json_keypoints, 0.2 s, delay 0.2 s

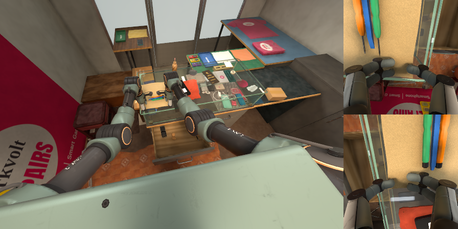R 629 -85 324, 4 8 -100, 100 1 4, 22, tips 0 -20 130, 12 19 131, -12 19 131. L 629 86 325, 4 -8 -100, -100 -1 -4, 21, tips 0 20 129, 12 -19 131, -12 -19 131. Base. Camera 123 -13 997, 51 -10 -85, -19 -98 0
{"right": {"points": [624.4, -94.1, 444.0, 608.0, -85.0, 323.6, 650.2, -84.6, 325.3], "thumb": [0.0, -20.2, 129.7], "index": [11.5, 19.0, 130.9], "middle": [-11.5, 19.3, 130.7]}, "left": {"points": [624.2, 95.8, 444.6, 608.5, 85.6, 324.3, 649.8, 86.1, 326.0], "thumb": [0.0, 19.6, 129.2], "index": [11.5, -18.9, 130.6], "middle": [-11.5, -18.8, 130.6]}, "base": [0.0, 0.0, 0.000]}

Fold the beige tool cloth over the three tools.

{"right": {"points": [624.0, -94.5, 442.1, 607.7, -85.3, 321.7, 649.8, -84.9, 323.4], "index": [11.5, 19.0, 131.0], "middle": [-11.5, 19.8, 130.8]}, "left": {"points": [624.3, 96.3, 442.2, 608.5, 86.0, 321.9, 649.9, 86.5, 323.5], "thumb": [0.0, 19.6, 129.3], "index": [11.5, -19.5, 130.5], "middle": [-11.5, -19.4, 130.5]}, "base": [0.0, 0.1, 0.000]}
